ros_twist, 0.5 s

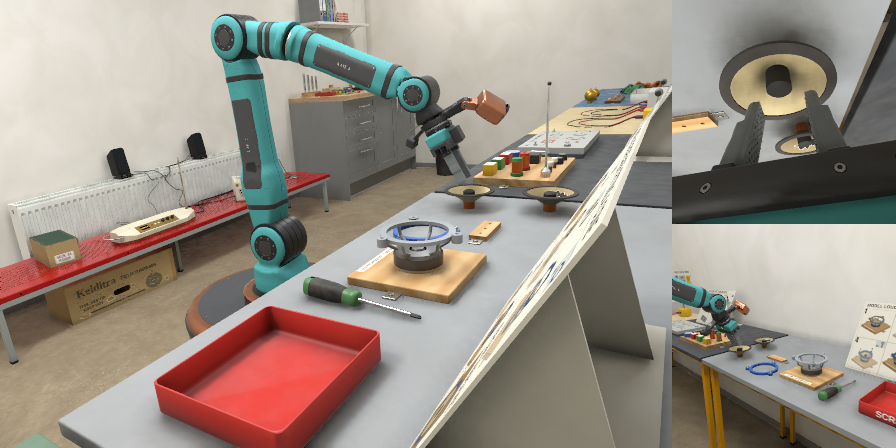R 570 258 78, 42 22 -88, -45 89 0, 39. Camera 1368 -647 346, -80 53 -30, 57 82 -8

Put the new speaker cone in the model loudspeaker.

twist: {linear: {x: 0.025, y: 0.005, z: -0.049}, angular: {x: 0.00, y: 0.00, z: -0.02}}
gripper: {position: 0.039}
